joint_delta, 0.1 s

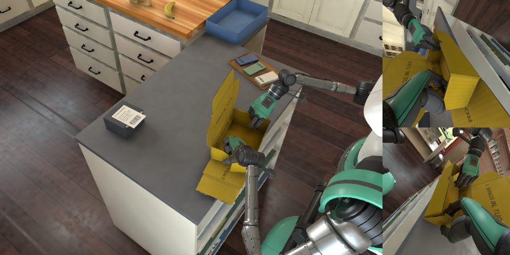R joints 30 47 -30 110 78 -69 -60, 459 -141 894, 28 3 -96, 1 100 4, 13, tips 14 33 123, 23 59 124, 6 62 123, -10 44 55, -22 42 50. L joints 34 45 -48 125 34 -60 -23, 463 76 902, 52 17 -84, -29 96 1, 20, tips 16 -29 125, 24 -65 126, 6 -64 125, -10 -40 66, -21 -39 60. Torso joints 276. Base. Camera 157 704 1871, 39 -52 -76, -80 -59 0

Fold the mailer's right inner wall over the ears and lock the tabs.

R491496495476505502486501t500500500i500501500m500500501r500500502l501500501 L504495499495499498499499t500499499i500500499m500501500l501500500 T499 B500500500
